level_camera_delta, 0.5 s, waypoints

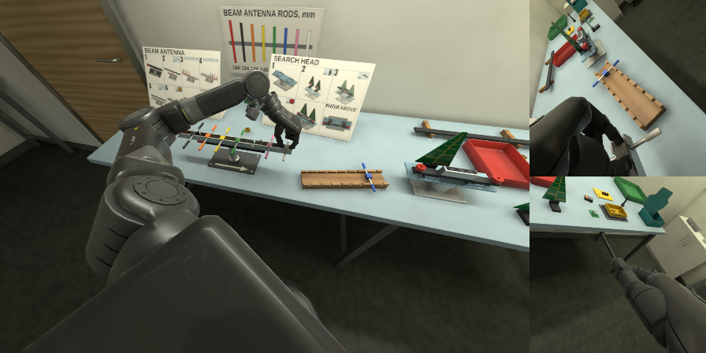R 547 287 -237, 0 100 1, 92 0 39, 30, tips 61 100 76, 26 139 102, 4 152 103, -17 143 99, -39 120 89. L 66 418 457, 0 100 0, -97 0 23, 5, tips 15 -32 124, 16 -60 125, 7 -45 63, -10 -42 56, -22 -42 51. Base. Head 45 50. Camera 541, -2 79 62, 100 3 0

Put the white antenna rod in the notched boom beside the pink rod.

R491507536499492501499t495503498i501505494m500501499r500501498l499504496 L500501500500500500502t500501500i500499500m500500500r500500500l500500500 B500500500
